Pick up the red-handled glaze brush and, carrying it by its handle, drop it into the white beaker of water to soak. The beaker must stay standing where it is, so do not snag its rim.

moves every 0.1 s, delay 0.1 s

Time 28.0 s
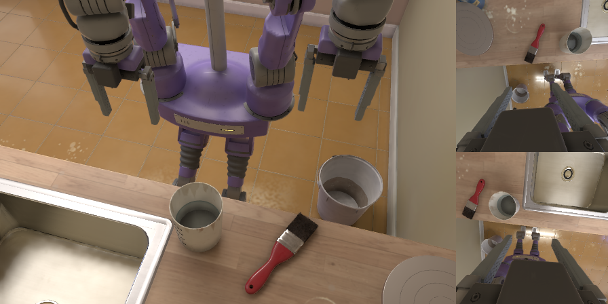C553 R458632370500600500403500523080e448613458 L542620361500600500403500523080e533612440

hold
L498505497499501500500
L496513493499502500500
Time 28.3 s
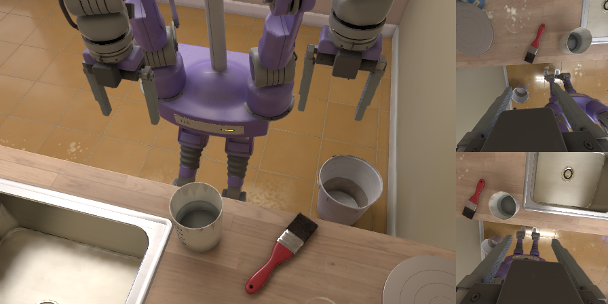C553 R458632370500600500403500523080e448613458 L542621361500600500403500523080e533612440

L493523489498504501500
L490532485497506501500
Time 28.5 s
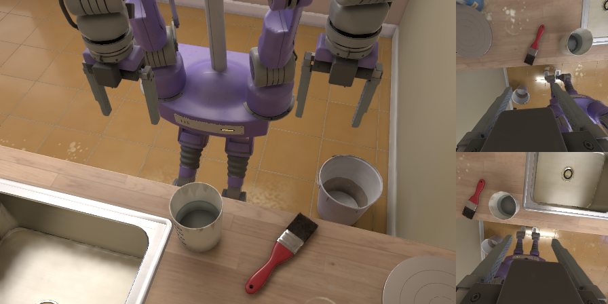C553 R458632370500600500403500523080e448613458 L541624359500600499403500525080e533611442

L488539481496507501500
L486543479496508501500
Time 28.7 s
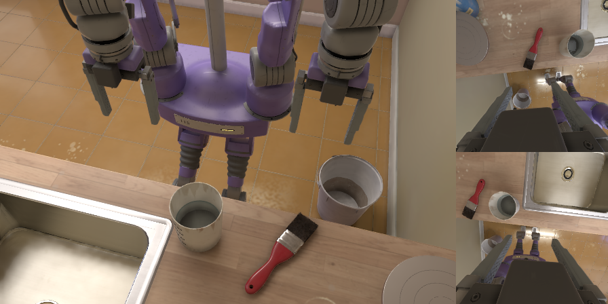C553 R458632370500600500403500523080e448613458 L539632356499600497405500530080e531609448

L486544478496508501500
L486544478496508502500
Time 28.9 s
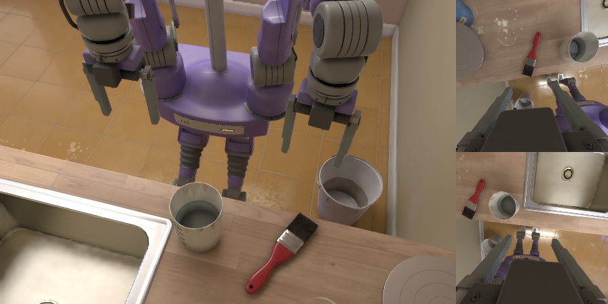C553 R458632370500600500403500523080e448613458 L536641351498600494407500536080e531608451

L486544478496508502500
L486544479496508502480
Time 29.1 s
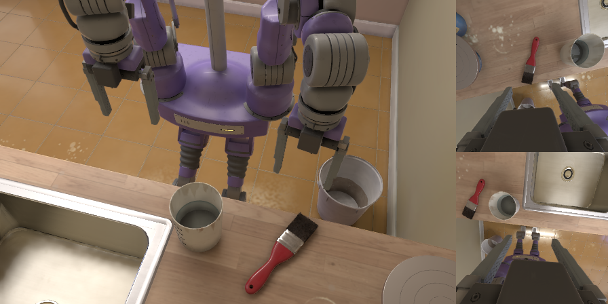C553 R458632370500600500403500523080e448613458 L533651347496600491409500541080e530608452

L485544478496508502500
L485544478496508502500
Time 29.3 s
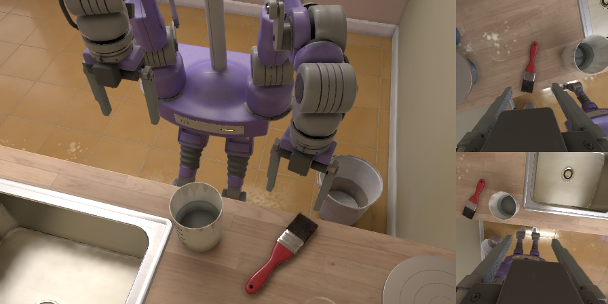C553 R458632370500600500403500523080e448613458 L530660342494599488412500547073e530608452

L486544478496508502500
L486544479496508502500
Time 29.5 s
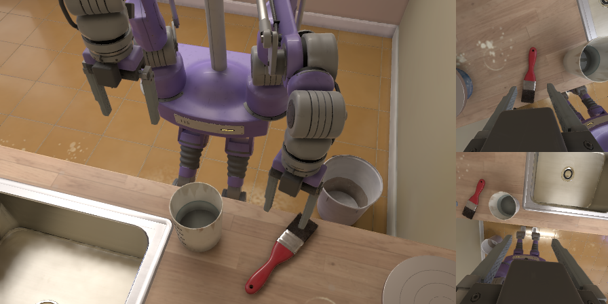C553 R458632370500600500403500523080e448613458 L526670337492599486414500552060e530609450

L485544479497508503500
L485544478497507503500
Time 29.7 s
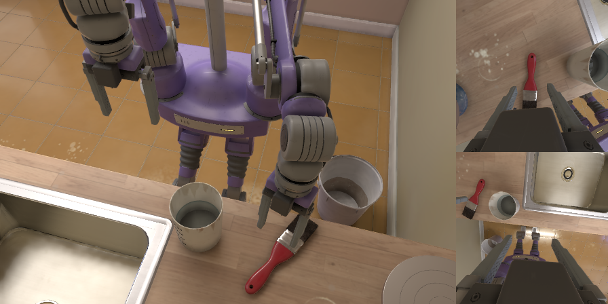C553 R458632370500600500403500523080e448613458 L523680333489598484418500557060e530609448

L487541480497507502500
L488537483497507502500
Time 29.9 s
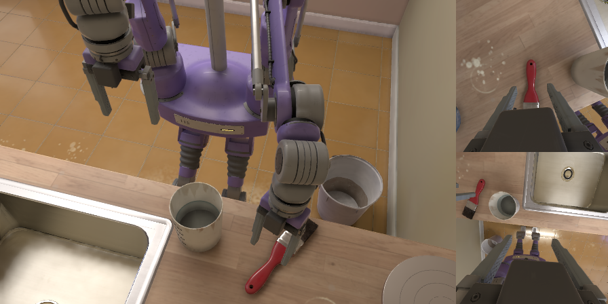C553 R458632370500600500403500523080e448613458 L520689328486598483421500561060e530611443

L490529486498505502500
L493521490498504502500
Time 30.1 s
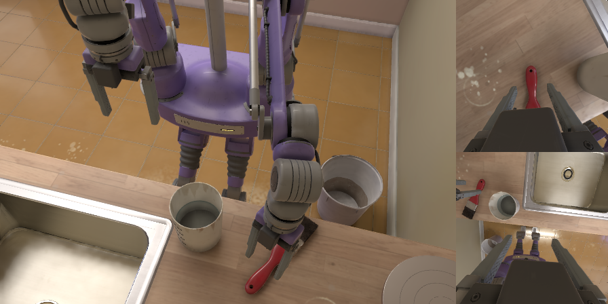C553 R458632370500600500403500523080e448613458 L518697325484597481424500565060e529613439

L496512494
hold
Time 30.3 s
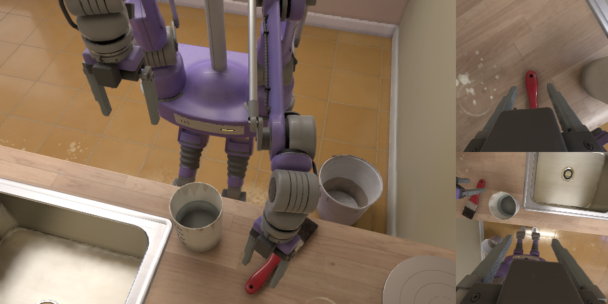C553 R458632370500600500403500523080e448613458 L516700323482597481426500567060e529614436

hold
hold
hold
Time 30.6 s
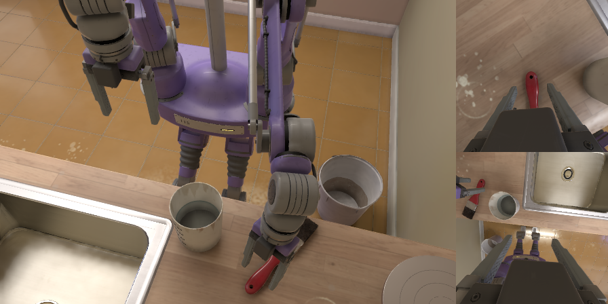C553 R458632370500600500403500523080e448613458 L516701323482596481426500567060e529614435

L500507499
L499514497
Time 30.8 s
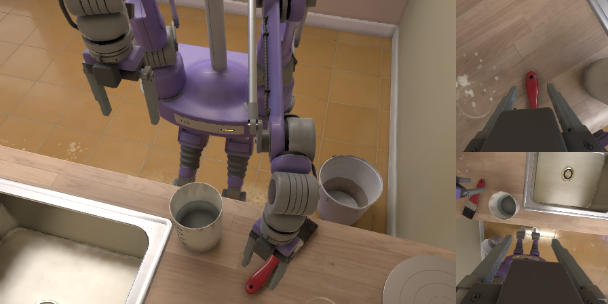C553 R458632370500600500403500523080e448613458 L516701323482596481426500567060e529614435

L498516497
L498514498
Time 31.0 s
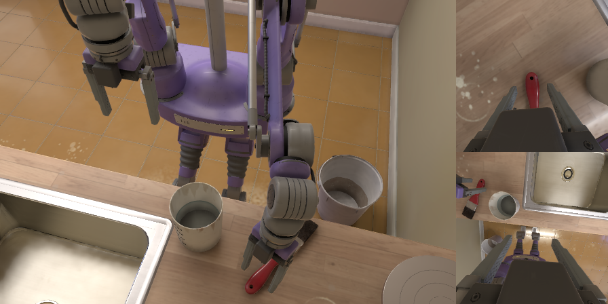C553 R458632370500600500403500523080e448613458 L516705322482596481426500567060e529615434

L499510499
L499506499
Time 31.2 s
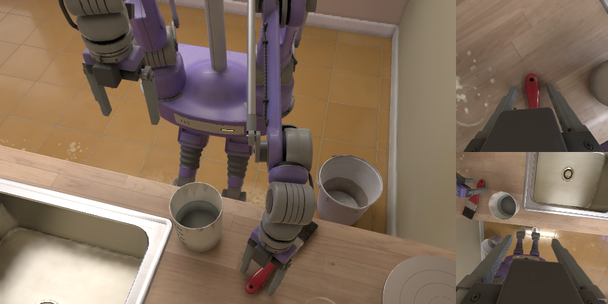C553 R458632370500600500403500523080e448613458 L515707322482596481426500567060e529616433

hold
L500501500
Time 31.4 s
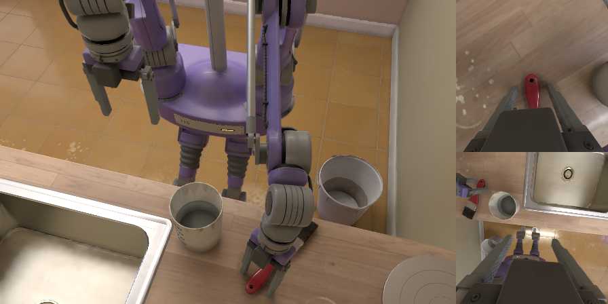C553 R458632370500600500403500523080e448613458 L515708321482596481426500567060e529616432

L500500500500500500460
L500500500500500500460
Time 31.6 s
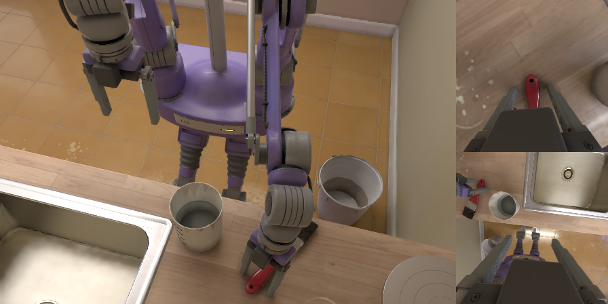C553 R458632370500600500403500523080e448613458 L515709321482597481426500567060e529616432

L500500500500500500460
L500500500500500500460
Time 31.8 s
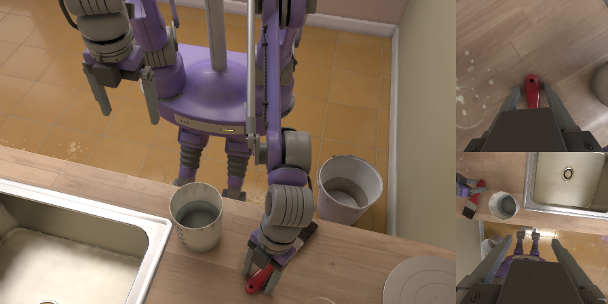C553 R458632370500600500403500523080e448613458 L515708321482596481426500567041e529616432

L500500500500500500466
hold
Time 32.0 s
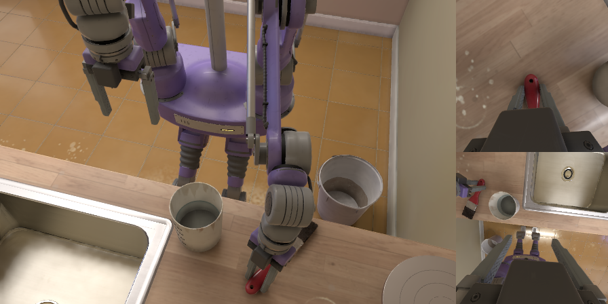C553 R458632370500600500403500523080e448613458 L515708321482596481426500567030e529616432

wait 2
L498493500498500501500
L495485501496500503500
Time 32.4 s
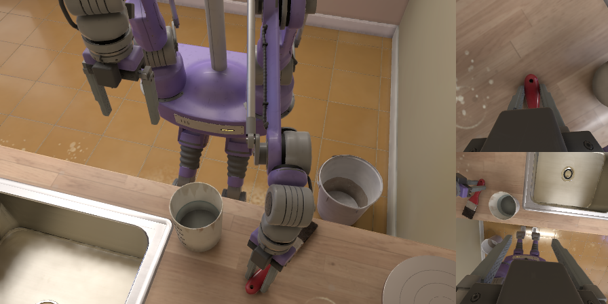C553 R458632370500600500403500523080e448613458 L515708321482596480426500567030e529616432

L492474502493501506500
L490465502491501508500
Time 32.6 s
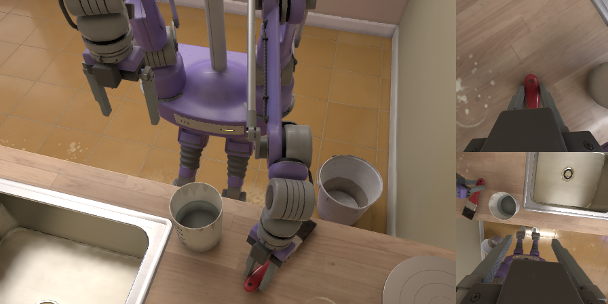C553 R458632370500600500403500523080e448613458 L514704322479595477426500567030e529615434

L488457502489501509500
L486453503488501510500
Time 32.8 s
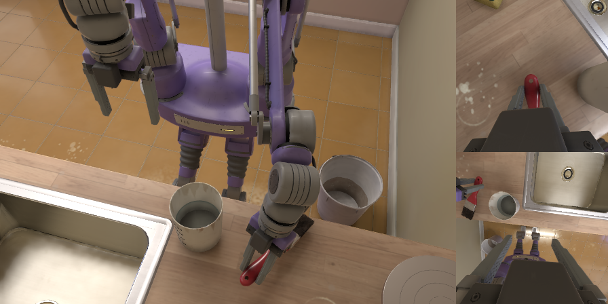C553 R458632370500600500403500523080e448613458 L511696322473592470426500568030e529612439

L484450504488501511500
L484450504488500511500
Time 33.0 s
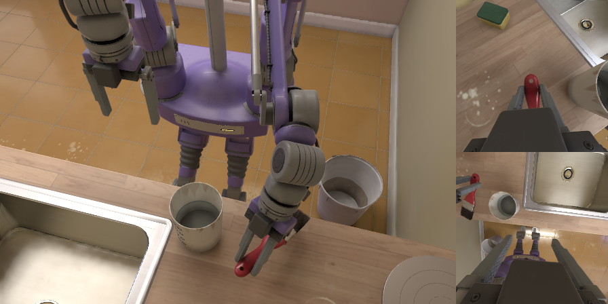C553 R458632370500600500403500523080e448613458 L508686323466586463427501568030e530610446

L484450504487500511500
L483450505487501511500
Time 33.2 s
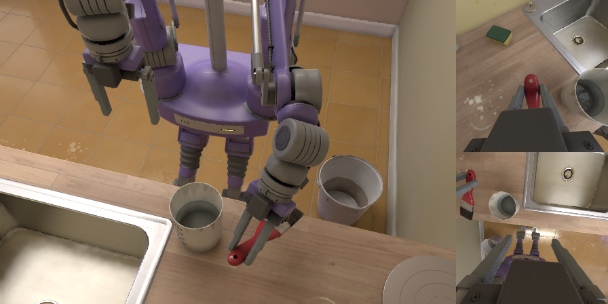C553 R458632370500600500403500523080e448613458 L505675324460580455427501568030e530608453

L482450506488501511500
L481451506488501511500
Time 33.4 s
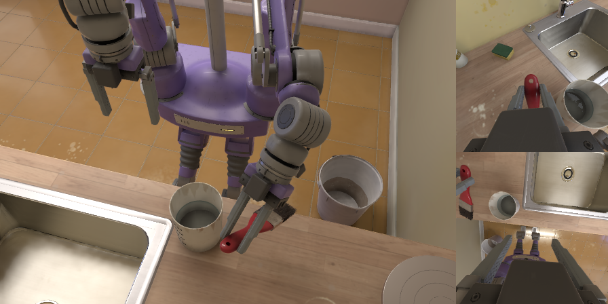C553 R458632370500600500403500523080e448613458 L501664325453572448427502568030e530607459

L480452506488501511500
L478453507487501511500
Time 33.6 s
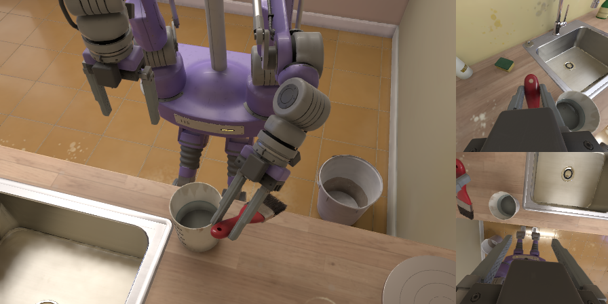C553 R458632370500600500403500523080e448613458 L497654326447563443427502569030e530606464

L475455508487500512500
L472458509487500513500
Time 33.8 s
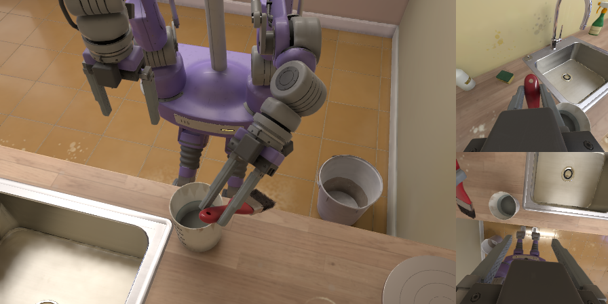C553 R458632370500600500403500523080e448613458 L492644328443553438427502569030e530606469

L468463510487500513500
L466470510488500512500
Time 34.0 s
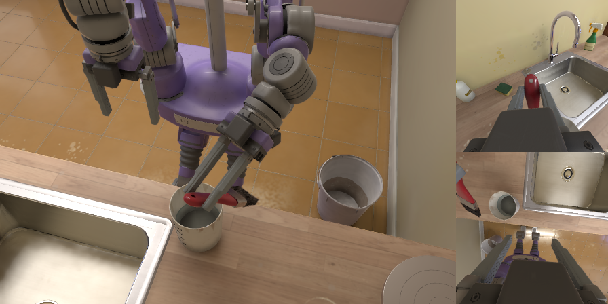C553 R458632370500600500403500523080e448613458 L486635330438541433427502568030e530605474

L466481509489499511500
L469490508491499510500
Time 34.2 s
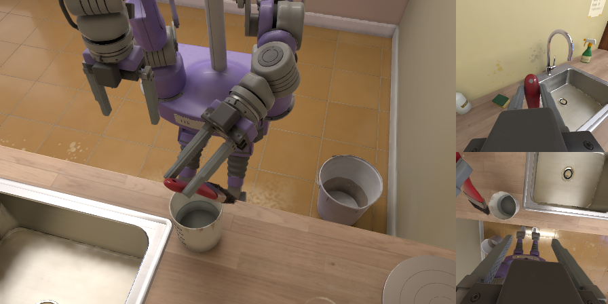C553 R458632370500600500403500523080e448613458 L479629332435530430427501568030e531606478

L476497507494499507500
L483500504496500504500
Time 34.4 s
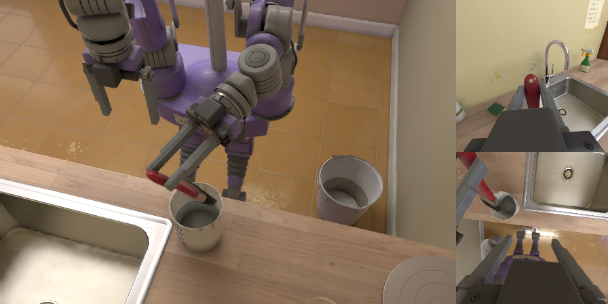C553 R458632370500600500403500523080e448613458 L472628334434521427426500567030e533606480

L491501502498500502500
hold
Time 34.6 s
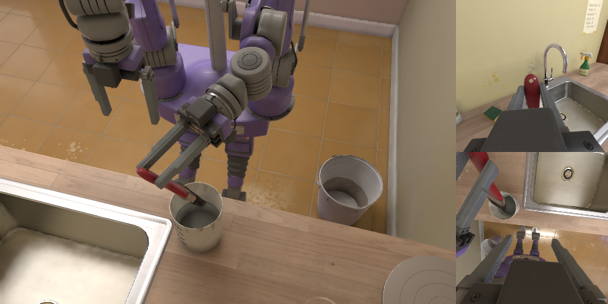C553 R458632370500600500403500523080e448613458 L469628334434518427426500567030e534606481

hold
hold
L501508501
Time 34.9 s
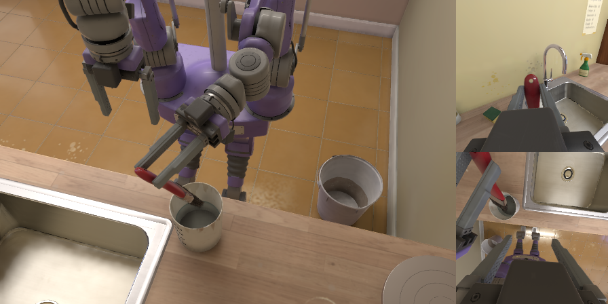C553 R458632370500600500403500523080e448613458 L469628334434518427426500567030e534606481

L502517502
L503526503
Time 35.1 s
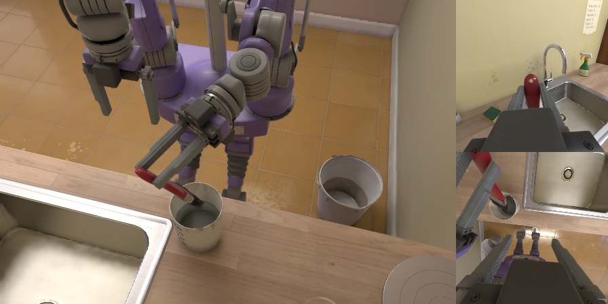C553 R458632370500600500403500523080e448613458 L469629335434518427426500567030e534606481

L504531504
L504535505
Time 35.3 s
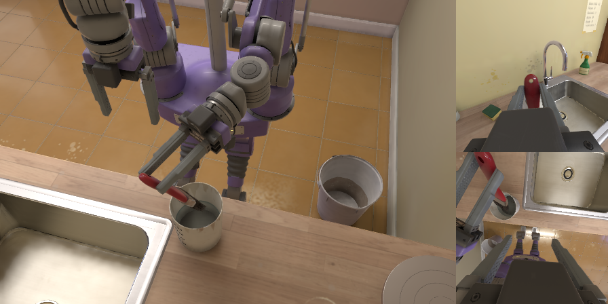C553 R458632370500600500403500523080e448613458 L470634335434517427426500567030e534606481

L504536505
L505537505
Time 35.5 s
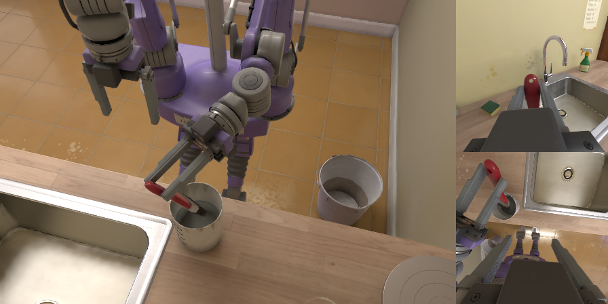C553 R458632370500600500403500523080e448613458 L471642336434517427426500567030e534606480

L505536505
L504530504
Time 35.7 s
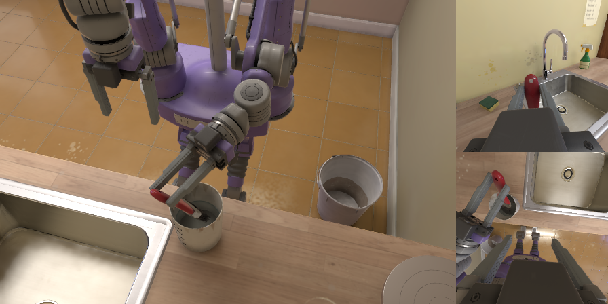C553 R458632370500600500403500523080e448613458 L472650337434517427426500567030e534606479

L503524503
L502517502
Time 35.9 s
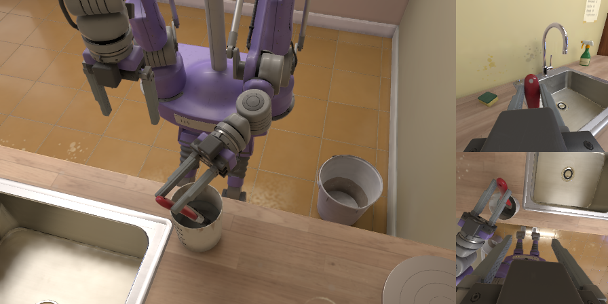C553 R458632370500600500403500523080e448613458 L473656338434517427426500567030e533606477

L501512502
L501508501
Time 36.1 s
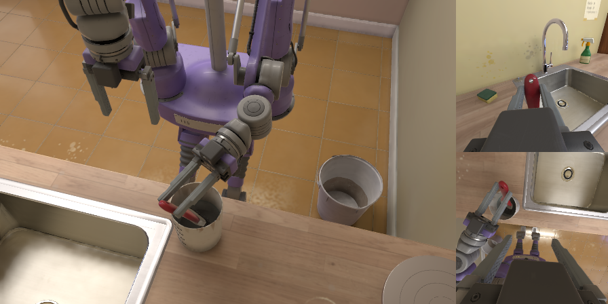C553 R458632370500600500403500523080e448613458 L473660339434517427426500567030e533605475

L500505501
L500503500
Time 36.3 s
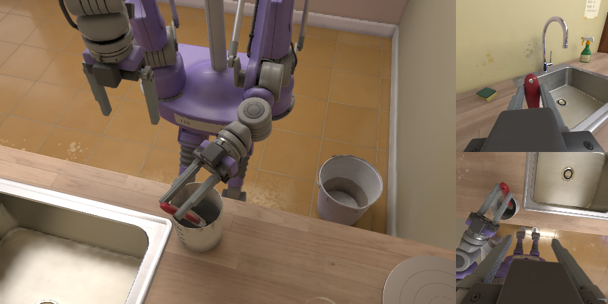C553 R458632370500600500403500523080e448613458 L473662339434518427426500567030e532605475

hold
L500500500
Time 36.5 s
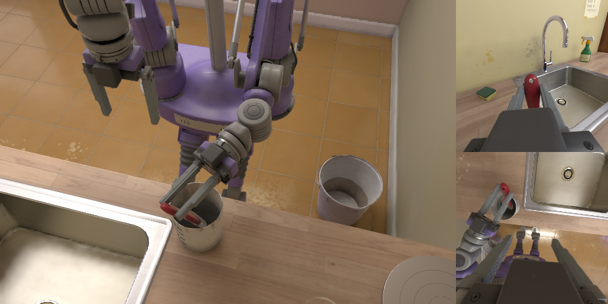C553 R458632370500600500403500523080e448613458 L473663339434518427426500567030e532605474

hold
L500500500500500500524
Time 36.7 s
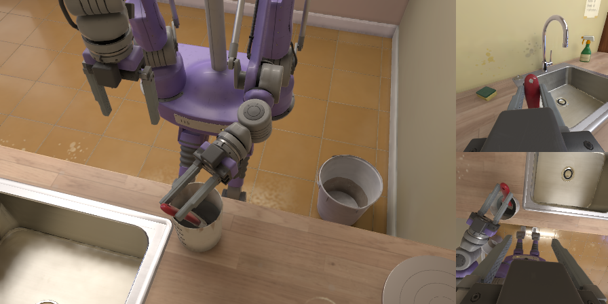C553 R458632370500600500403500523080e448613458 L473663339434518427426500567030e532605474

L500500500
hold
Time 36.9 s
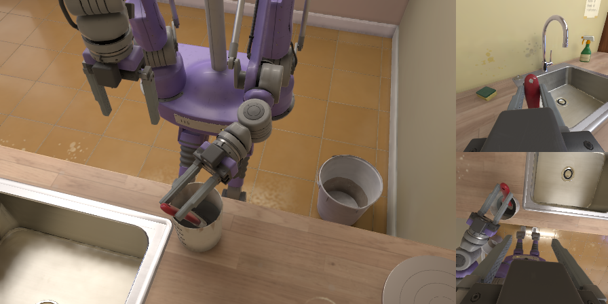C553 R458632370500600500403500523080e448613458 L473663339434518427426500567031e532605474

hold
L501499501
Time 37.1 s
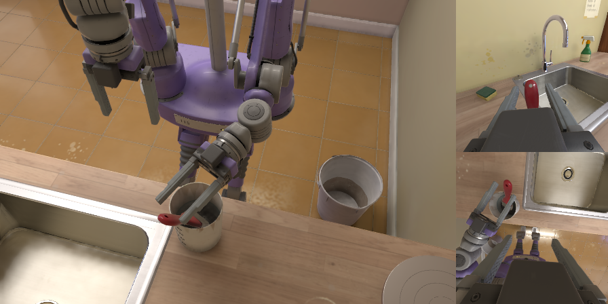C553 R458632370500600500403500523080e448613458 L473663339434518427426500567054e532605474

L505495506
L511491512
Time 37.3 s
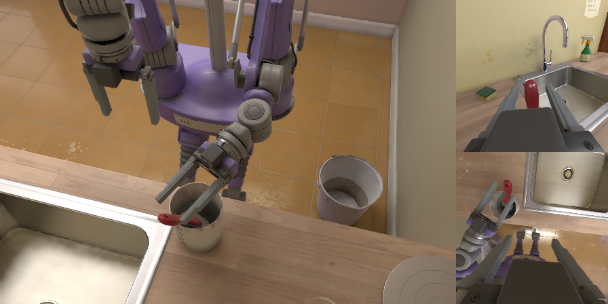C553 R458632370500600500403500523080e448613458 L474663339434518427426500567054e532605475

L517485520
L523480526500500500526
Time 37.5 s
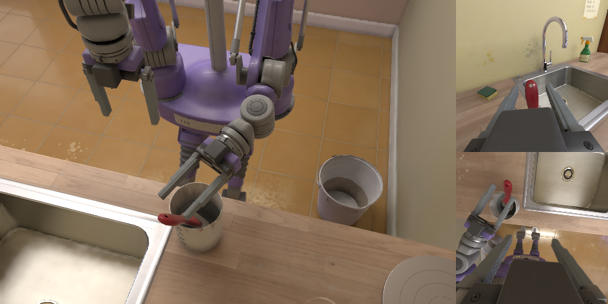C553 R458632370500600500403500523080e448613458 L476661341434518427426500567054e533606479

L525479528
L524480527
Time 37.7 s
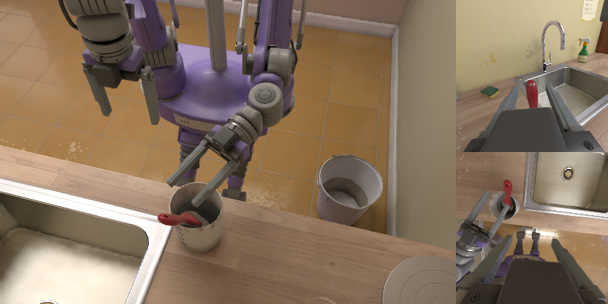C553 R458632370500600500403500523080e448613458 L480657347434518427426500567054e533607487

L518483521
L512488514
